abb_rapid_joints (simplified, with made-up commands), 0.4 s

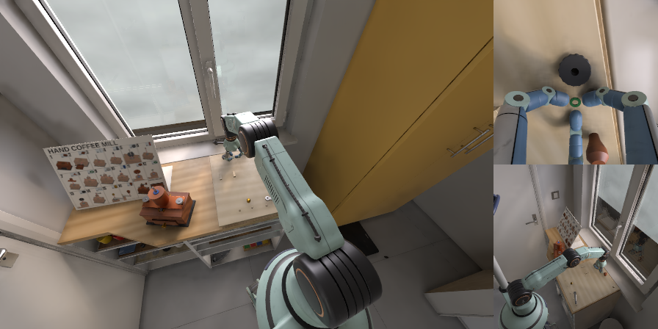R joints 7 69 48 1 60 54, 667 -80 8, -1 1 -100, 48 -88 -1, 21, tips 0 -19 133, 16 9 132, -16 10 132. Torso joints 314. Base. Camera 37 173 733, 57 -31 -76, -48 -88 0
MoveAbsJ [6.8,68.5,47.8,0.9,59.9,53.8], v10, fine, tool0;
g_MoveTo 21.4;
Set_thumb [0.0,-18.8,132.8];
Set_index [15.9,9.1,132.3];
Set_middle [-16.3,9.6,132.4];
Set_torso [314.4];
Set_base [0.0,0.0,0.0];

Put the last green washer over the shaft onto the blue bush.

MoveAbsJ [6.8,68.9,47.7,1.0,59.4,53.8], v10, fine, tool0;
g_MoveTo 12.7;
Set_thumb [0.0,-13.5,132.3];
Set_index [11.8,7.1,132.0];
Set_middle [-12.4,7.6,132.1];
